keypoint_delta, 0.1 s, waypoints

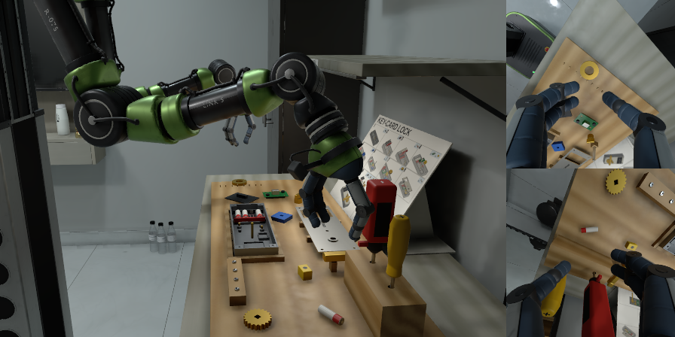R 133 272 639, 9 99 10, -62 -2 78, 54, tips 0 -36 146, 12 35 147, -12 35 147. L -45 297 1413, -1 100 0, 79 1 62, 31, tips 0 25 146, 12 -23 147, -12 -23 147. Base. Camera 465, 0 27 96, 100 0 0

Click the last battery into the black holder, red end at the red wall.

R503579504493502491495502493t500500500i500500500m500500500 L500500501504501502497500497t500500500i500500500m500500500 B500499500
